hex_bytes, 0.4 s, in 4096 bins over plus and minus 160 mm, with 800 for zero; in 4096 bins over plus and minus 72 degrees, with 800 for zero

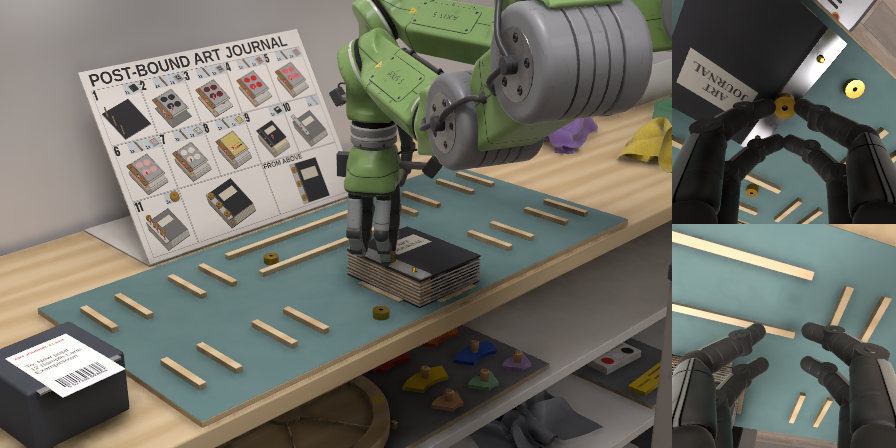R 61 541 1485, 0 100 0, 53 0 85, 32, tips 19 -24 147, 18 24 146, -18 24 146, -18 -24 147. L 41 559 1265, 0 100 0, -24 0 -97, 15, tips 19 16 146, 18 -15 146, -18 -6 143, -18 7 143. Base. Camera 626, -1 38 92, 100 2 0

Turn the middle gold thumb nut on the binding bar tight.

800800800800800800BFD80080080080080080080080080080080080084E7528017FF7FAD61FE0800800800800800800800800800800800800800800800
